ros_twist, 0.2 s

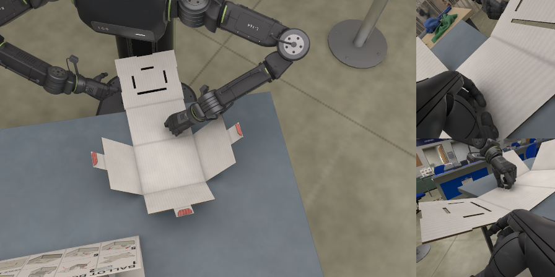R 183 -36 12, -72 42 -55, 51 86 0, 50, tips 13 -4 104, 11 81 105, 5 37 62, -8 34 55, -18 33 50. L 305 207 -4, -5 -2 -100, -32 95 0, 3, tips 14 -29 86, 16 -51 87, 5 -37 59, -8 -34 53, -18 -33 48. Base. Camera 1067 343 1489, -44 -2 -90, -16 98 6

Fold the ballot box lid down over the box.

right_twist: {linear: {x: 0.089, y: 0.037, z: 0.116}, angular: {x: 0.00, y: 0.05, z: 0.07}}
right_gripper: {position: 0.052}
right_thumb: {thumb_x: 0.000, thumb_y: 0.000, thumb_z: 0.000}
right_index: {index_x: 0.000, index_y: 0.000, index_z: 0.000}
right_middle: {middle_x: 0.000, middle_y: 0.000, middle_z: 0.000}
right_ring: {ring_x: 0.000, ring_y: 0.000, ring_z: 0.000}
right_little: {little_x: 0.000, little_y: 0.000, little_z: 0.000}
left_twist: {linear: {x: 0.000, y: 0.000, z: 0.000}, angular: {x: 0.00, y: 0.00, z: 0.00}}
left_gripper: {position: 0.012}
left_thumb: {thumb_x: 0.000, thumb_y: 0.000, thumb_z: 0.000}
left_index: {index_x: 0.000, index_y: 0.000, index_z: 0.000}
left_middle: {middle_x: 0.000, middle_y: 0.000, middle_z: 0.000}
left_ring: {ring_x: 0.000, ring_y: 0.000, ring_z: 0.000}
left_little: {little_x: 0.000, little_y: 0.000, little_z: 0.000}
cmd_vel: {linear: {x: 0.000, y: 0.000}, angular: {z: 0.00}}
